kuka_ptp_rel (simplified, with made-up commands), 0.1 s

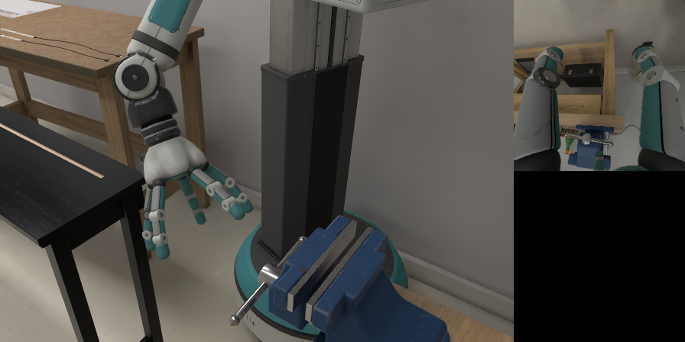R joints 81 70 71 49 46 -164, 301 -615 875, 55 3 -84, 57 72 40, 158, tips 0 -90 147, 85 -28 147, 53 73 147, -69 95 129, -86 -28 147. Torso joints 828. Camera 810 -867 1345, -68 49 -54, 59 81 0

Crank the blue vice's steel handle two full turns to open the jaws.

END
